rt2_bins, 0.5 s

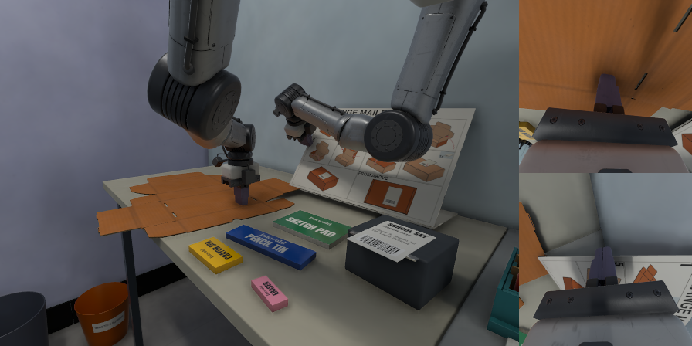R 452 -360 160, 14 -66 -73, -3 -74 67, 0. L 461 -84 15, 1 -3 -100, -12 -99 3, 0. Base. Camera -85 368 260, 70 -67 -23, -69 -72 1

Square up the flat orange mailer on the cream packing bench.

0 128 128 128 128 128 128 241 128 137 128 128 128 128 255 128 128 128
